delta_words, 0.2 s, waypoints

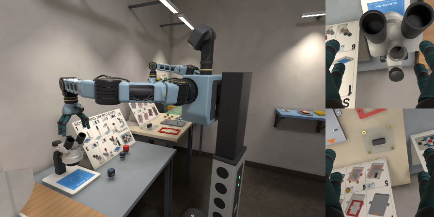R -76 182 1304, 0 100 0, -62 0 -78, 112, tips 19 -66 131, 19 66 131, -19 66 131, -19 -66 131. L -434 284 767, 1 100 0, -56 1 -83, 105, tips 18 60 131, 19 -61 132, -19 -60 132, -19 60 131. Base. Camera 559, 0 22 97, 100 -1 0

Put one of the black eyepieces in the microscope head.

R away 1 tipaway 0 L right 28 away 57 cw 23 close 19t500489500i500510500m500511500r500489500 B500500500
